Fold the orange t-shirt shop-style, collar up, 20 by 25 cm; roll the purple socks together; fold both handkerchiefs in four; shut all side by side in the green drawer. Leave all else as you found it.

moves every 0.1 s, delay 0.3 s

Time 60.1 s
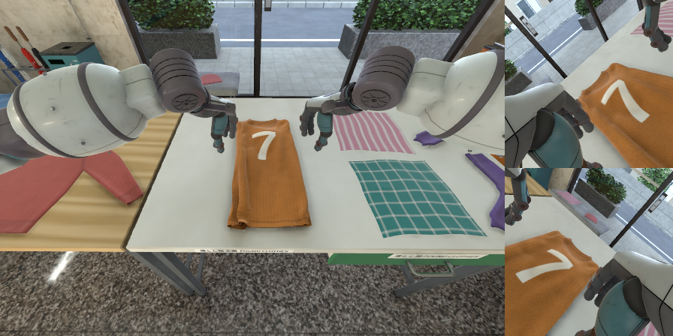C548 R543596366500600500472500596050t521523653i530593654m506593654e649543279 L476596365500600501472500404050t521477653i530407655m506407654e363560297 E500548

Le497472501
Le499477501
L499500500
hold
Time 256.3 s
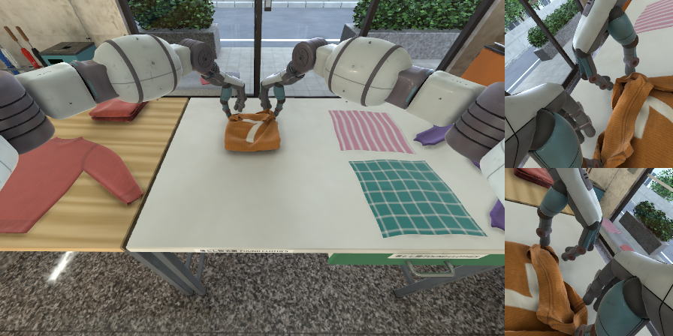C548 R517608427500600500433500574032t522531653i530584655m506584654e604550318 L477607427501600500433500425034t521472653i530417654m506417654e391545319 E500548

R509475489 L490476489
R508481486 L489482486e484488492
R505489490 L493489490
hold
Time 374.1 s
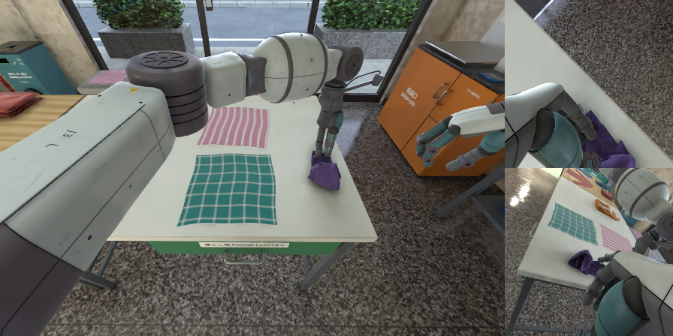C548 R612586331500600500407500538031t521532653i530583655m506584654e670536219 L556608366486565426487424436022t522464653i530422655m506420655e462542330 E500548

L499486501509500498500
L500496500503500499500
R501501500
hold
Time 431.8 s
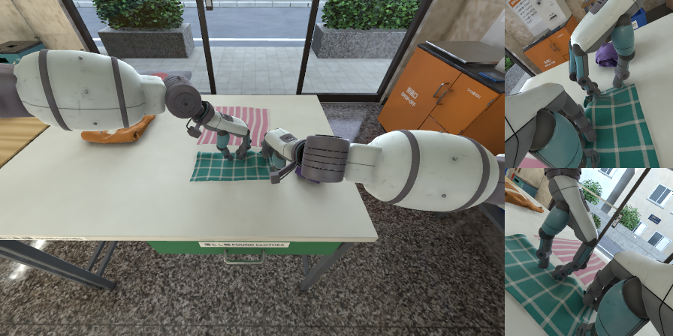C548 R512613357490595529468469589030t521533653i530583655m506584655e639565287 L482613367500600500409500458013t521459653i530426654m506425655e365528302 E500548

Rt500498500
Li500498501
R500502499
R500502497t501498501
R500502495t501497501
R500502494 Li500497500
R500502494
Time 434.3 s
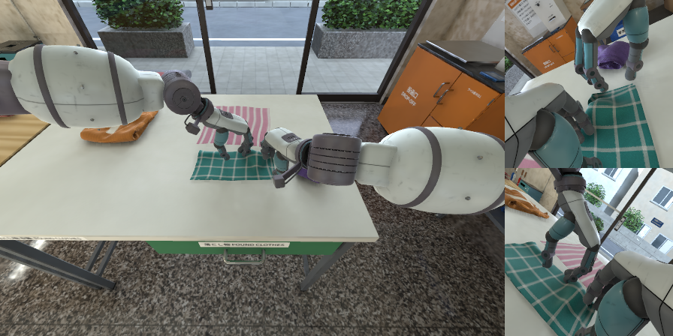C548 R512607350489595528464470588039t521526654i530585655m506586655e641561286 L482611367500600500409500460037t521471653i530411655m506416655e365527301 E500548

R494497495496485497500 L499498502500507500500
R494497494496485497500e501483503 L499497501500507500500e503501501
R494497494496485497500e500482504 L500498501500506500500
R494496495495485497500 L500498502500506500500
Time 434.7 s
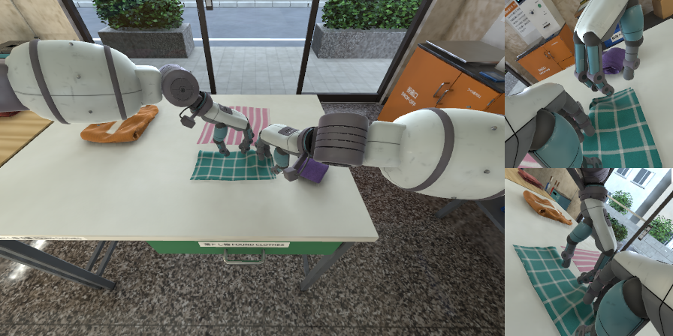C548 R509604348489597520444477580034t521531653i530585655m506586655e642554286 L482607367501600501406501466034t521469653i530415655m506415655e364528301 E500548

R493497495495485497500 L500499502500506500500
R492497496496485497500 L500499501500506499500
R491498497497485498500 L499499501499506499500
R490498498497485497500 L499498501499506500500
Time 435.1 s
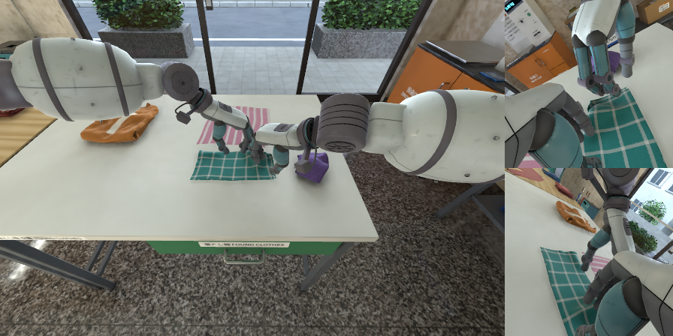C548 R507603345490599512427485566034t521531653i530585655m506586655e642548288 L482606368501600501403501476034t521469653i530415655m506415655e365529302 E500548

R488499499497485497500 L500498502500507500500
R486500500498485497500e484492517 L500499502500507500500
R484501502499485497500e483493518 L500500502500506500500
R483501503499485497500 L500499501500506500500
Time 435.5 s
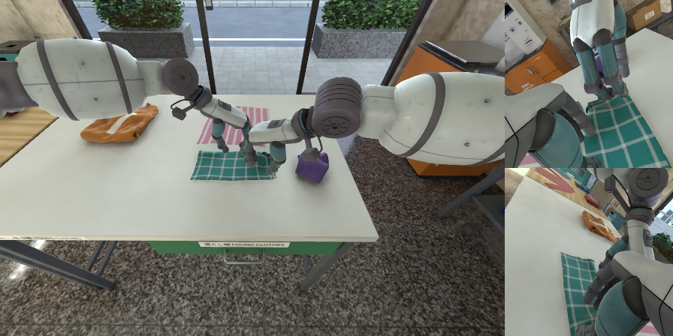C548 R503602343493600506413491549034t521531653i530585655m506586655e639544292 L482606368502600500401502485034t521469653i530415655m506415655e366532302 E500548

R483501503499485497500 L499500501500506500500
R483501503499485498500 L499502501500506499500
R484501502499486498500 L500505500e501502501
R486501502499487498500 L500508500500501500500
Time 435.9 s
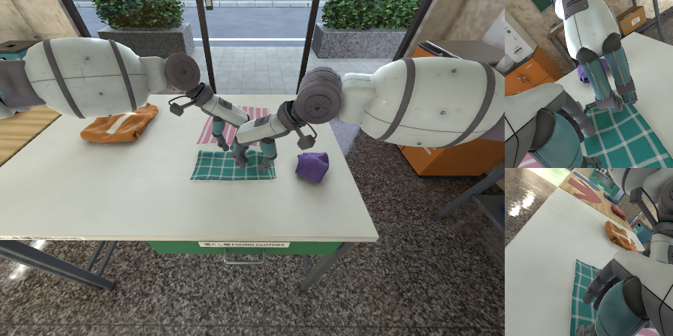C548 R497602343496600502404496528034t521531653i530585655m506586655e631541300 L482605369502600500400502495034t521469653i530415655m506415655e367534304 E500548

R489501502499490498500 L500507500
R492501502500493498500 L500506499
R495500500500496499500
R499500500e498498501
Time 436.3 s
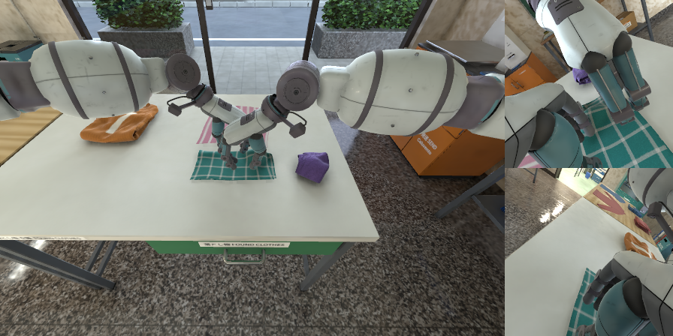C548 R490602344499600500400499507034t521531653i530585655m506586655e623542307 L482607369502600500400502500034t521469653i530415655m506415655e368535304 E500548

Re500496500
hold
L500501500
L500500501
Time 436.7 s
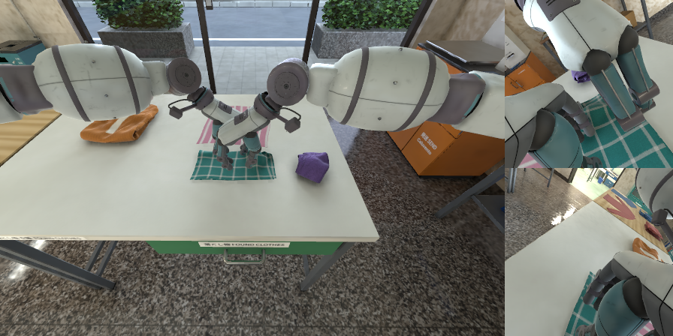C548 R488602345501600500400501500034t521531653i530585655m506586655e619543309 L482609369502600500400502500034t521469653i530415655m506415655e368536304 E500548

L501505502
L501508503
L501510502
L500508501
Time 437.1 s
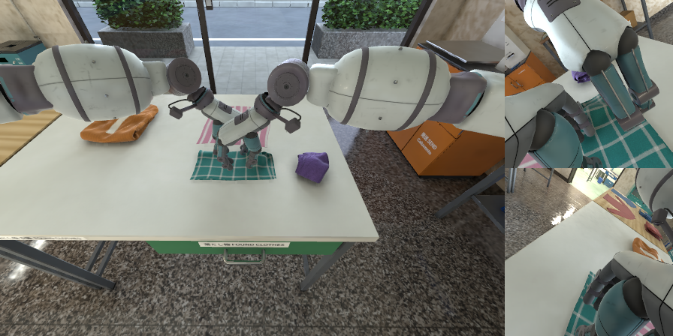C548 R488602345501600500400501500034t521531653i530585655m506586655e619542309 L482609369502600500400502500034t521469653i530415655m506415655e368536304 E500548

L500507500
L500506500
hold
hold
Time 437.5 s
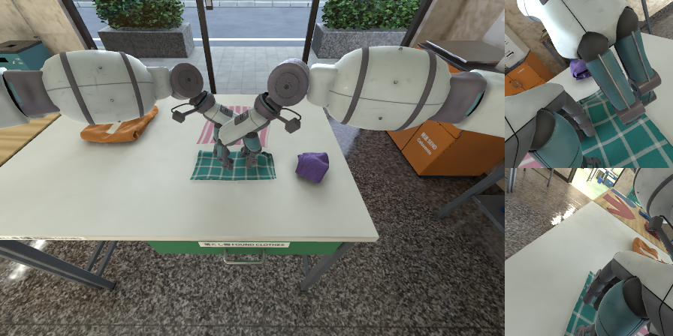C548 R488602345501600500400501500034t521531653i530585655m506586655e619542309 L482612370502600500400502500034t521469653i530415655m506415655e369538305 E500548

hold
Lt500498501i500505500m500504500
Lt500496500i500506500m500505500
Li500506500m500505500
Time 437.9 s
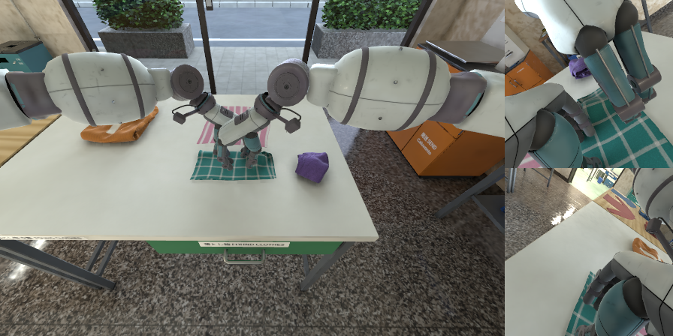C548 R488602345501600500400501500034t521531653i530585655m506586655e619542310 L482613370502600500400502500034t521469653i530415655m506415655e369538306 E500548

Lt500495500i500507500m500505500
Li500506500m500505500
Lt500496500i500507500m500505500
L500505499t500495500i500507500m500505500
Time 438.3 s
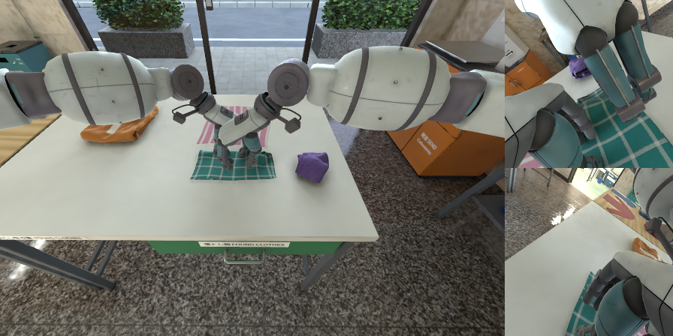C548 R488602345501600500400501500034t521531653i530585655m506586655e619542310 L482613370501600500400501500026t521467653i530421655m506420655e369538306 E500548

Lt500494500i500507500m500505500
Lt500494500i500508499m500506500
Lt500494500i500508499m500506500
Lt501499499i500507499m500506499
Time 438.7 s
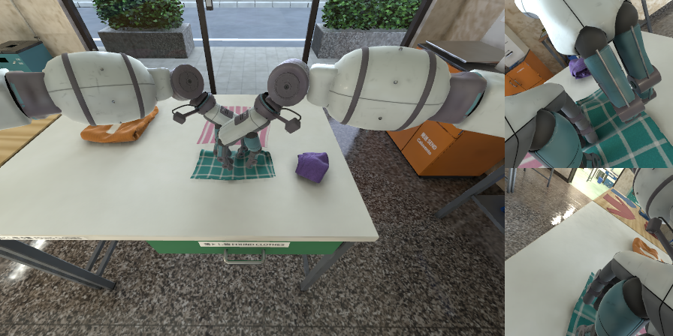C548 R488602345501600500400501500034t521531653i530585655m506586655e619542310 L482613370502600501400502500016t521463654i530429655m506426655e369538306 E500548

Li500505499m500506499
Lm500506499
Lm500505500
Lm500505500
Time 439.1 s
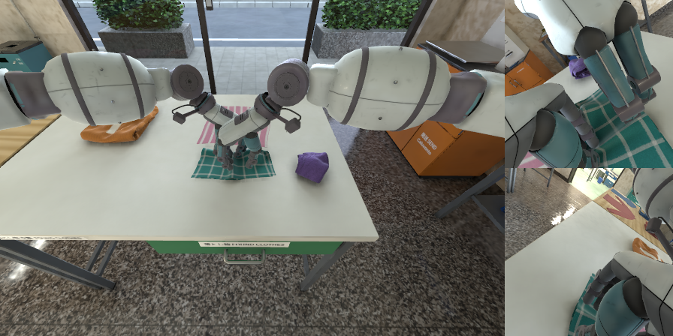C548 R488602345501600500400501500034t521531653i530585655m506586655e619542310 L482613370502600501400502500005t521460653i530437655m506432655e369538305 E500548

Lt501488498i500506498m500502499
Lt503476493i499514494m501506496
Lt504467487i498520490m501508494
R499501501 Lt504469488i498521490m501509495
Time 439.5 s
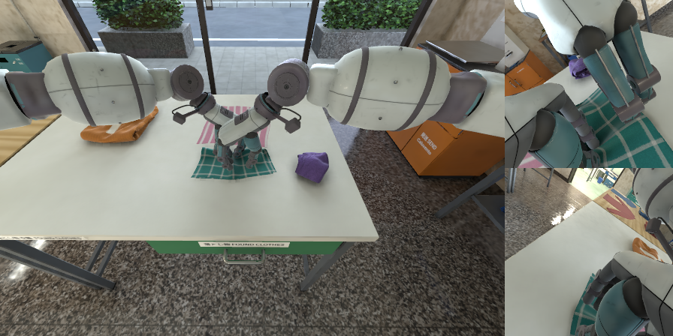C548 R488602345501600500400501500034t521531653i530585655m506586655e619542310 L482613370502600501400502500002t521461653i530439654m506438655e369538305 E500548

R497502501
R496503501
R496503502 Lt504468488m500508497
R496503502
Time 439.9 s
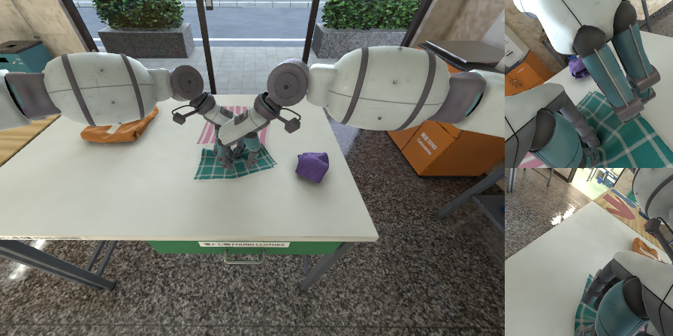C548 R488602345501600500400501500034t521531653i530585655m506586655e619542310 L482613370502600501400502500000t521457652i531440654m506440652e369538305 E500548

R496503502 Lt504468487
R496503502 Lt504468487m501507497
R496502502 Lt505469487m501504498
R496502501
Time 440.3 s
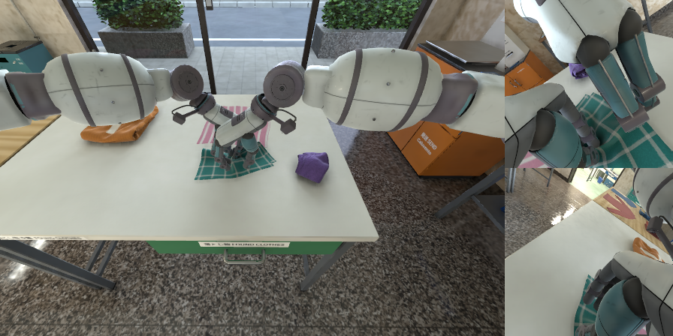C548 R486604346501600500400501500034t521531653i530585655m506586655e618542311 L482613370502600500400502500000t521455653i530439654m505444651e369538305 E500548

R496503501
R496503502
R496503502
R496503502
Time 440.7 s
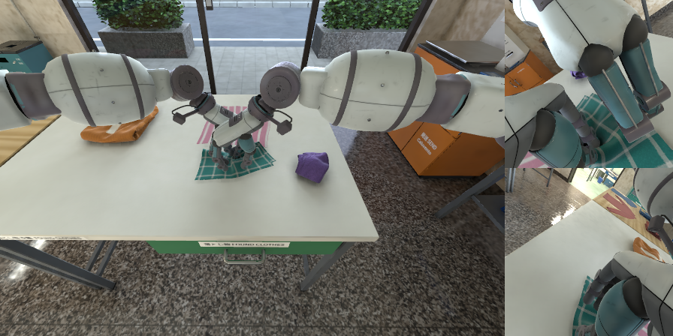C548 R484604346501600500400501500034t521531653i530585655m506586655e616543312 L482613370502600500400502500000t519454652i531439654m506446651e369539305 E500548

R496503502
R496502501
hold
hold
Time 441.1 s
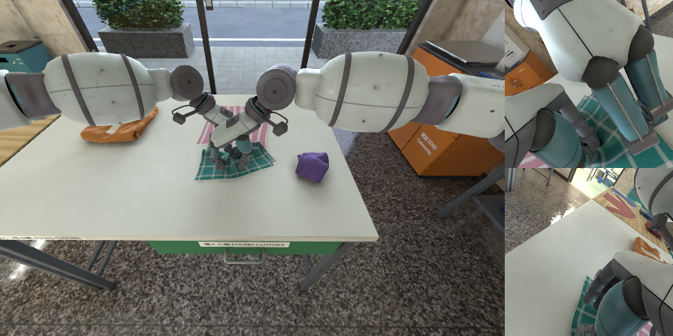C548 R483606347501600500400501500034t521531653i530585655m506586655e614544313 L482613370502600500400502500000t519454652i531439654m506446651e369539305 E500548

hold
R503505503
R506510505
R507512505
R505511504
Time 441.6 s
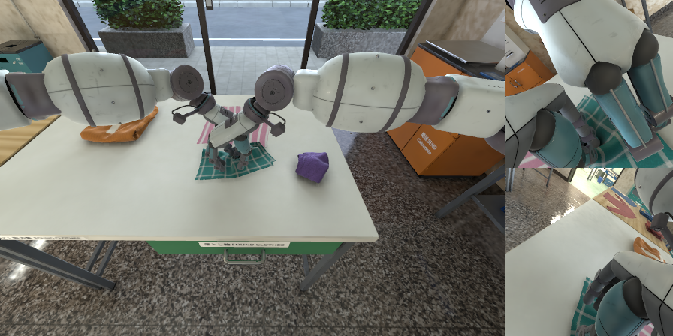C548 R482606347501600500400501500034t521531653i530585655m506586655e614544313 L482613370502600500400502500000t519454652i531439654m506446651e369539305 E500548

R503508502
hold
hold
R500500501
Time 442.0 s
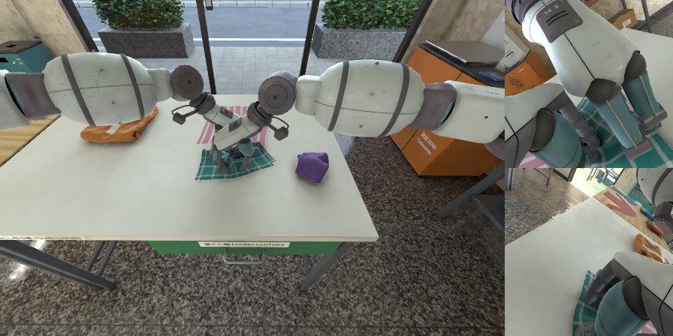C548 R484610348501600500400501500034t521531653i530585655m506586655e615547312 L482613370502600500400502500000t519454652i531439654m506446651e369539305 E500548

hold
hold
R500500501
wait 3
R500505501e498498501
R500509501
R500510501
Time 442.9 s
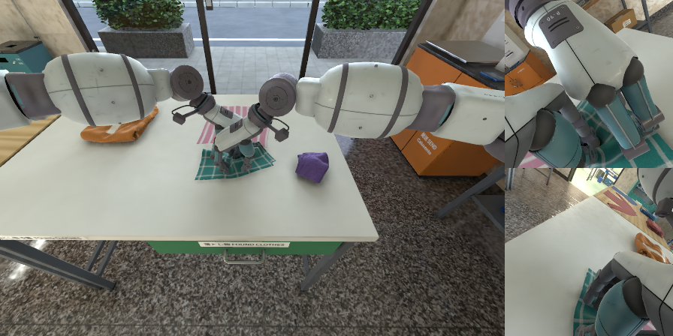C548 R484611349501600500400501500034t521531653i530585655m506586655e615547312 L482613370502600500400502500000t519454652i531439654m506446651e369539305 E500548

R500508500
R500504500
hold
hold
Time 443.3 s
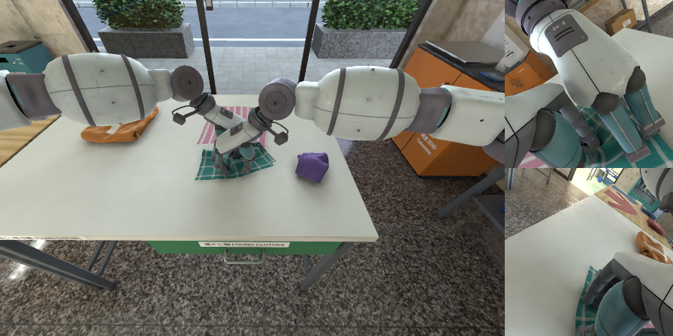C548 R484614349501600500400501500034t521531653i530585655m506586655e615548312 L482613370502600500400502500000t519454652i531439654m506446651e369539305 E500548

Ri501500500m500499500
Rt500504500i500496500m500495500
hold
Rt500504500i500496500m500495500
Rt500504500i500496500m500495500
Rt500504500i500496500m500495500
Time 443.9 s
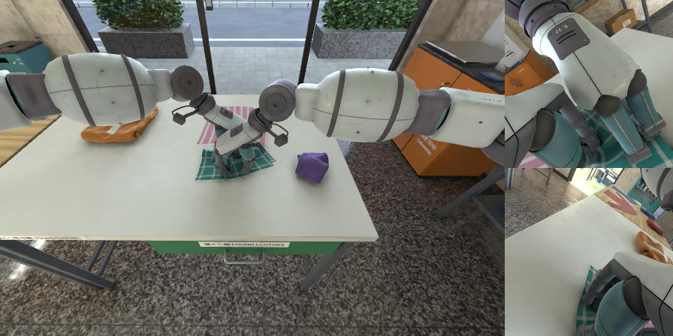C548 R484614349500600500400500500033t521531653i530584654m506584655e615548312 L482613370502600500400502500000t519454652i531439654m506446651e369539305 E500548

Rt500504500i500496500m500495500
Rt500504500i500496500m500494500
Rt500504500i500496500m500494500
Rt500504500i500496500m500494499
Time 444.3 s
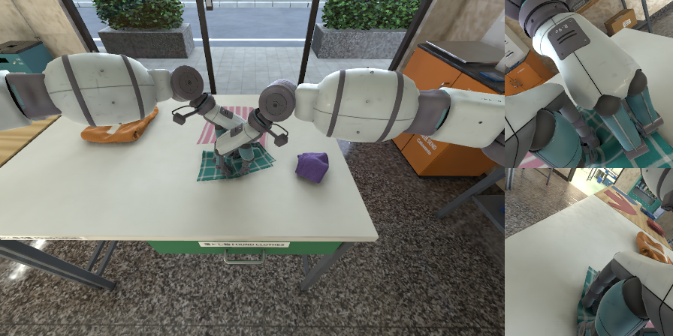C548 R484614349500600500400500500021t522536653i530579654m506578655e615548312 L482613370502600500400502500000t519454652i531439654m506446651e369539305 E500548

Rt500504500i500496500m500494499
Rt499504500i500496500m500495500
Rt500505500i500496500m500496500
Rt500505500i500496500m500495500
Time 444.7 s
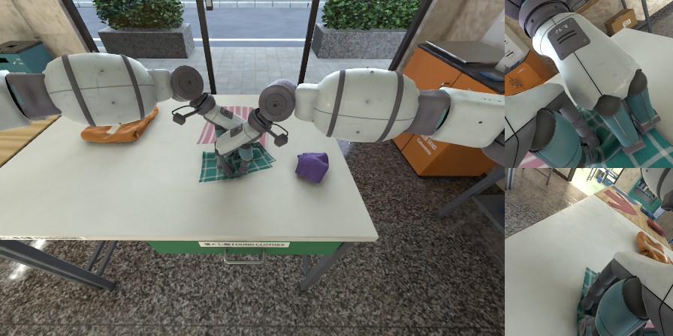C548 R484614349500600500400500500011t522541653i530574654m506571655e615548312 L482613370502600500400502500000t519454652i531439654m506446651e369539305 E500548

Rt500505500i500496500m500495500
Rt500506500i500496500m500495500
Rt500506500i500496500
Rt500507499i500495500
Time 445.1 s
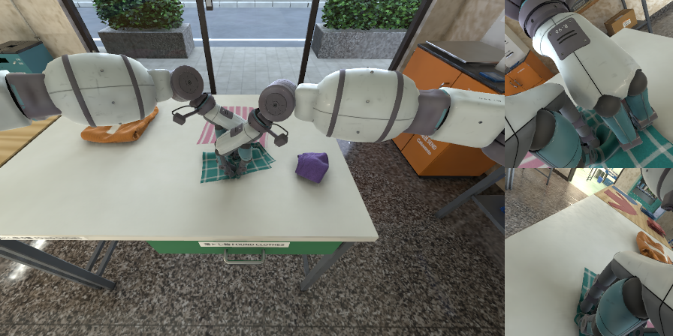C548 R484614349500600500400500500002t521545654i530570654m506565654e615548312 L482613370502600500400502500000t519454652i531439654m506446651e369539305 E500548

Rt500503499i500494500
Rt501508498i500496499m500497499
Rt502521493i500489495m501493496
Rt504533487i499482491m501489494
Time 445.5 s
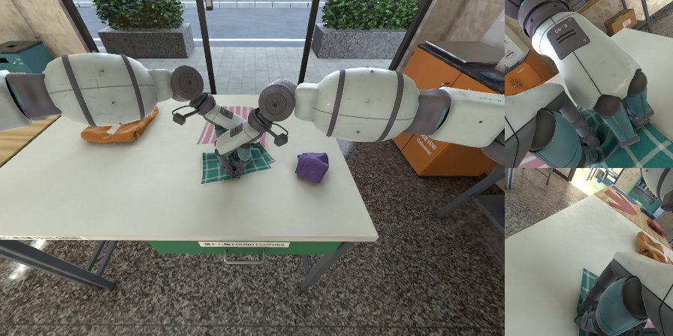C548 R484614349501600500400501500000t521547655i530567655m505563655e615548312 L482613370502600500400502500000t519454652i531439654m506446651e369539306 E500548

Rt505538483i499478489m502487493
hold
Rm501487493
hold
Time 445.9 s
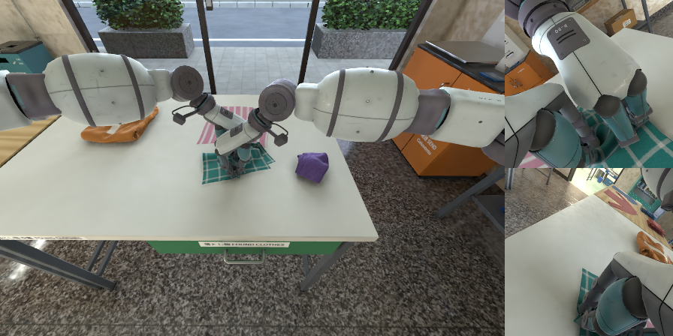C548 R484614349501600500400501500000t521549654i530565655m505562655e615548312 L482613370502600500400502500000t519454652i531439654m506446651e369539305 E500548

Rt504536484
hold
hold
hold
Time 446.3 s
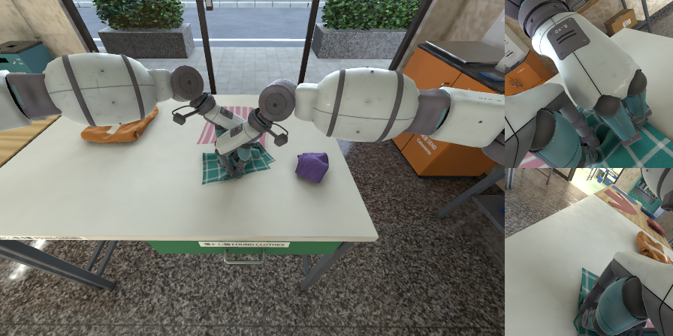C548 R484614349501600500400501500000t521550654i528564654m506562655e615548312 L482613370502600500400502500000t519454652i531439654m506446651e369539305 E500548

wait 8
R500496500 L501497500
R501488499 L502489500
R501483499 L503484500e500489500
R501482498 L503482499
R501482498 L503482498
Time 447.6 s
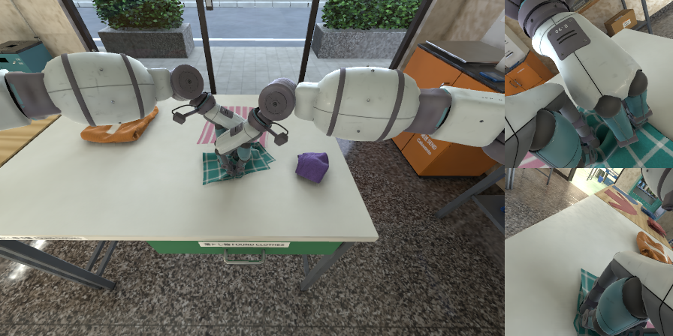C548 R484613348501600500400501500000t521550654i528565654m505561655e615548312 L482612370502600500400502500000t519453652i531439654m506446651e369538305 E500548

R501484499 L502484499
R500490500 L501490500
Re501494500
hold
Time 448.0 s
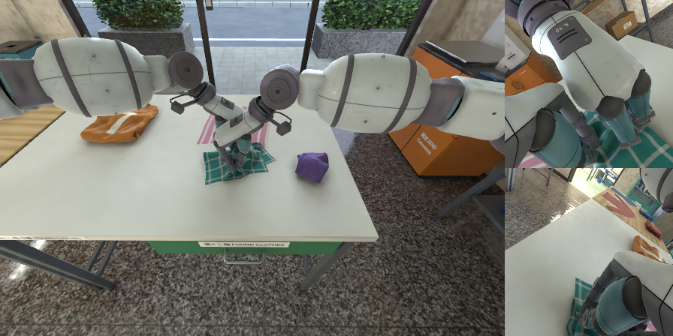C548 R485605348501600500400501500000t521550654i528565654m505561655e616545312 L484604369502600500400502500000t519453652i531439654m506446651e369534305 E500548

hold
hold
hold
R500500499
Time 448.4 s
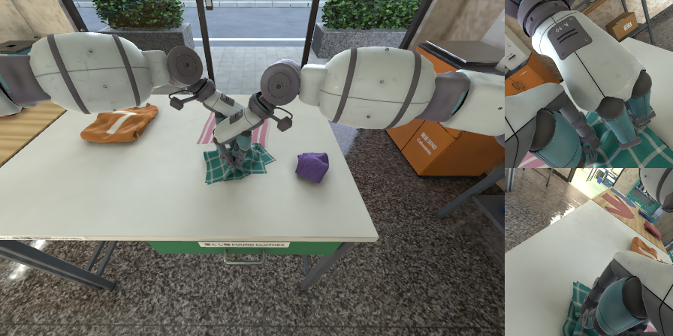C548 R485604348501600500400501500000t521550654i528565654m505561655e616542312 L484603369502600500400502500000t519453652i531439654m506446651e369534305 E500548

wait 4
R502503500500499500500
R503507501500498500500
R504508501500498500500
R504508501500498500500
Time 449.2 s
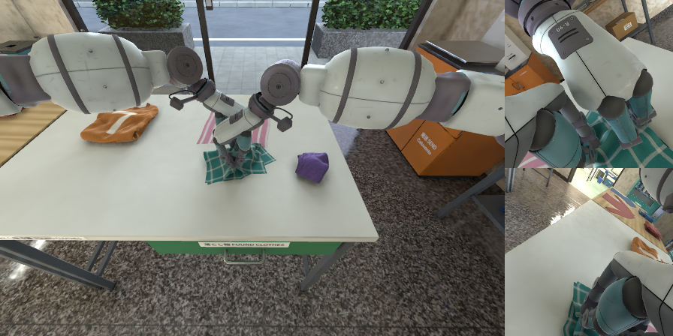C548 R485604348501600500400501500000t521550654i528565654m505561655e616543312 L484603369502600500400502500000t519453652i531439654m506446651e369534305 E500548

R505508502500498500500
R504507502500498500500
R503504501
R501502500
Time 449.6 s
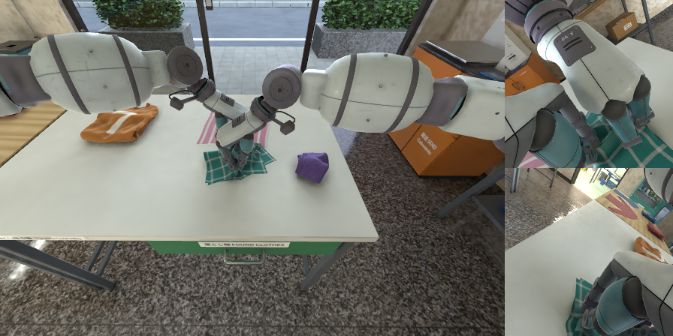C548 R486607348501600500400501497000t521550654i528565654m505561655e616545311 L484603369502600500400502500000t519453652i531439654m506446651e369534305 E500548

hold
hold
Rm502489494
Rt504527488i501485493m501494496
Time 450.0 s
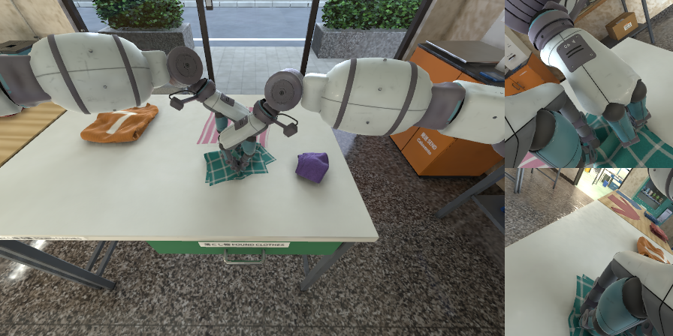C548 R488609348501600500400501495000t521550654i528565654m505561655e617546311 L484603369502600500400502500000t519453652i531439654m506446651e369534305 E500548

Rt501504496i501503498m500510499
Rt500482499i501519501m500521501
Rt500476500i500524501m500526501
R500501500t500474501i500522501m500519500
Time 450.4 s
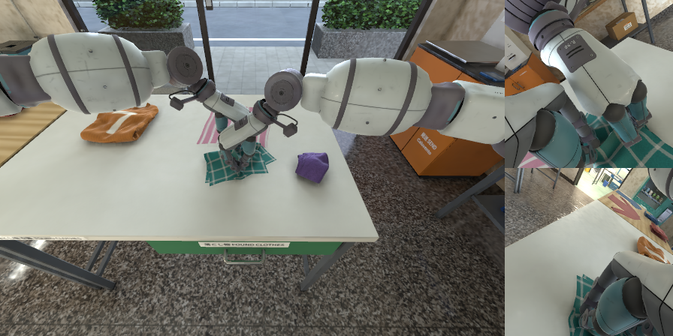C548 R487609348501600500400501495000t522550654i530565654m506562655e617546311 L484603369502600500400502500000t519453652i531439654m506446651e369534305 E500548

Rt500488500i500510499m500510499
R500500500t500497500i500502500
Ri500499500m500501500
hold
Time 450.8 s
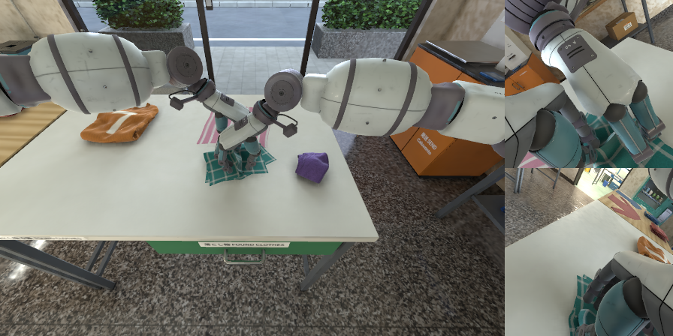C548 R488609348501600500400501495041t521527653i530589655m506587654e617546311 L484603369502600500400502500000t519453652i531439654m506446651e369534305 E500548

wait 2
R500501500
R500502500
hold
R500501500
R500501500
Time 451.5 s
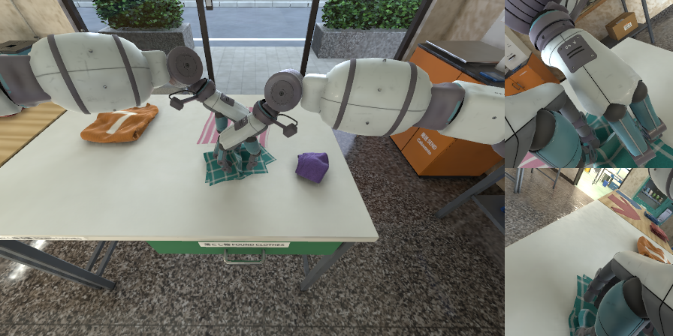C548 R487609348501600500400501495042t522527653i530589654m506589654e617546311 L484603369502600500400502500000t519453652i531439654m506446651e369534305 E500548

R500502500
hold
R500501500
R500501500
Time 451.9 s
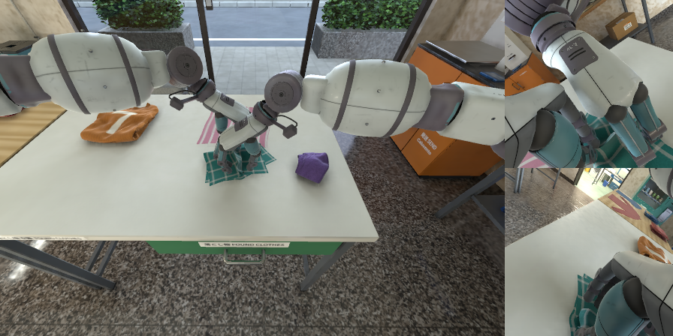C548 R487610348501600500400501495042t522527653i530589654m506589654e617547311 L484603369502600500400502500000t519453652i531439654m506446651e369534305 E500548

hold
R500501500
hold
hold
